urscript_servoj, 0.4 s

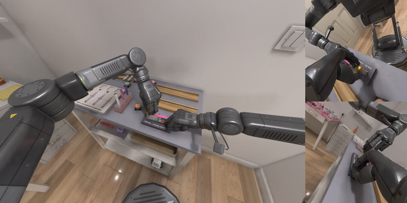R joints 110 77 -120 137 82 -14 -4, 368 -134 33, 20 37 -91, 44 79 42, 0, tips 15 41 121, 24 49 125, 6 49 125, -10 43 56, -22 42 51. L joints 99 7 -84 66 127 -96 -88, 447 -43 87, -1 0 -100, 87 49 -1, 19, tips 16 -30 124, 23 -65 125, 6 -63 125, -10 -41 59, -22 -41 53. Torso joints 211. Base. Head -8 38. Camera 140 -14 449, 70 -11 -71, -14 -99 2
servoj([1.9126, 1.3493, -2.0971, 2.3915, 1.4317, -0.2445, -0.0648]) # right
rq_move(255) # right
set_thumb([0.015, 0.041, 0.121]) # right
set_index([0.024, 0.049, 0.125]) # right
set_middle([0.006, 0.049, 0.125]) # right
set_ring([-0.010, 0.043, 0.056]) # right
set_little([-0.022, 0.042, 0.051]) # right
servoj([1.7280, 0.1235, -1.4660, 1.1482, 2.2166, -1.6817, -1.5280]) # left
rq_move(204) # left
set_thumb([0.016, -0.030, 0.124]) # left
set_index([0.023, -0.065, 0.125]) # left
set_middle([0.006, -0.063, 0.125]) # left
set_ring([-0.010, -0.041, 0.059]) # left
set_little([-0.022, -0.041, 0.053]) # left
set_torso([0.211])
set_base([0.000, 0.000, 0.0000])
set_head([-0.1400, 0.6615])

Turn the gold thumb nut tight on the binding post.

servoj([1.9106, 1.3478, -2.0978, 2.3905, 1.4278, -0.2429, -0.0634]) # right
set_thumb([0.015, 0.041, 0.122]) # right
set_index([0.023, 0.047, 0.124]) # right
set_middle([0.006, 0.047, 0.123]) # right
set_ring([-0.011, 0.043, 0.056]) # right
servoj([1.7422, 0.0858, -1.4879, 1.0968, 2.2286, -1.7419, -1.6285]) # left
rq_move(191) # left
set_thumb([0.016, -0.028, 0.124]) # left
set_index([0.023, -0.068, 0.125]) # left
set_middle([0.006, -0.065, 0.125]) # left
set_ring([-0.010, -0.041, 0.060]) # left
set_little([-0.021, -0.041, 0.054]) # left
set_base([0.000, 0.000, -0.0001])
set_head([-0.1390, 0.6613])
